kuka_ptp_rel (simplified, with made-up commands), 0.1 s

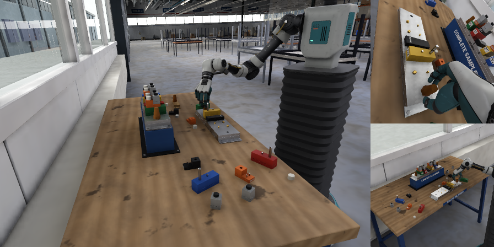R joints 15 34 94 46 -74 -21, 501 -385 944, -1 -2 -100, 92 39 -2, 34, tips 15 22 124, 24 71 125, 7 71 125, -10 40 66, -21 39 59. Torso joints 448. Base. Camera 1408 452 1327, -62 -69 -37, -74 68 -4

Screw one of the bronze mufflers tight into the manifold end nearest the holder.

PTP_REL {A1 4.22, A2 -0.43, A3 -5.48, A4 4.30, A5 -5.49, A6 -11.89}
GRIP(34.4)
